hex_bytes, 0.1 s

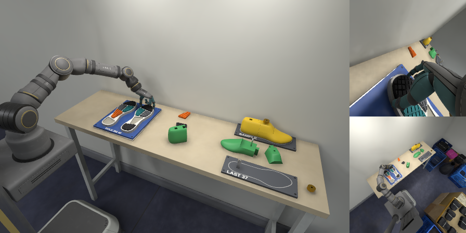R -151 623 1005, 1 100 -1, 95 -1 -31, 45, tips 12 -1 104, 13 76 105, 6 37 55. Base. Camera 662, 0 57 82, 100 -1 0

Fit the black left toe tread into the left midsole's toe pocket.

8018017F480080080065D8017E480080080E80A800800800800800800
